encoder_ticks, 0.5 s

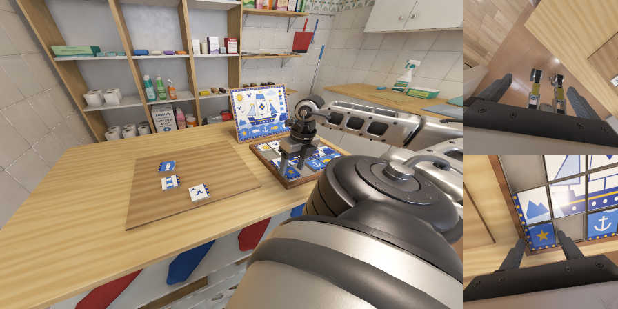R joints 92 125 -92 123 -91 91 27, 182 -509 42, 0 0 -100, -49 -87 0, 66. L joints 129 39 -99 104 -57 98 -115, 377 145 246, 0 0 -100, 0 -100 0, 110. Torso joints 379. Base. Head -52 36. Camera 94 -69 389, 50 -64 -58, -78 -62 0
3096,3472,1006,3443,1015,3081,2353,66,3512,2494,924,3233,1397,3166,741,110,379,0,0,2048,1460,2453

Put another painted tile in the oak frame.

3124,3304,1036,3443,1040,3134,2261,66,3511,2494,923,3235,1395,3164,742,110,381,0,0,2048,1460,2453
